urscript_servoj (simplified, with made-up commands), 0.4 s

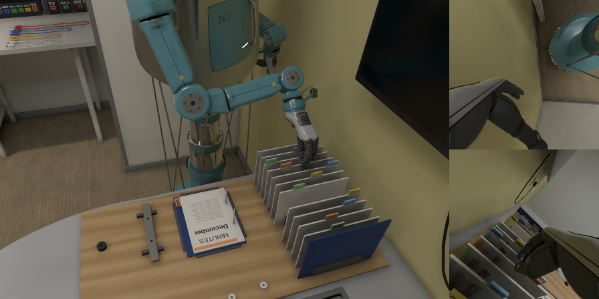R joints 27 5 -55 91 -21 -98 83, 456 -80 933, 10 -7 -99, 82 -56 12, 7, tips 15 36 124, 21 58 126, 4 58 125. L joints -46 22 -4 133 1 -103 24, 15 318 888, -80 14 -59, -60 -29 74, 96, tips 15 12 123, 21 -106 124, 4 -106 125. Torso joints 456. Base. Camera 728 -795 1592, -47 59 -66, 77 63 2
right: servoj([0.4741, 0.0950, -0.9573, 1.5829, -0.3624, -1.7030, 1.4442])
right: rq_move(235)
right: set_thumb([0.015, 0.036, 0.124])
right: set_index([0.021, 0.058, 0.126])
right: set_middle([0.004, 0.058, 0.125])
left: servoj([-0.8016, 0.3854, -0.0612, 2.3293, 0.0123, -1.8038, 0.4144])
left: rq_move(0)
left: set_thumb([0.015, 0.012, 0.123])
left: set_index([0.021, -0.106, 0.124])
left: set_middle([0.004, -0.106, 0.125])
set_torso([0.456])
set_base([0.000, 0.000, 0.0000])

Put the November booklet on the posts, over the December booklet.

right: servoj([0.4616, 0.0935, -0.9597, 1.5560, -0.3700, -1.6721, 1.4615])
right: set_index([0.021, 0.058, 0.125])
set_base([0.000, 0.000, 0.0001])
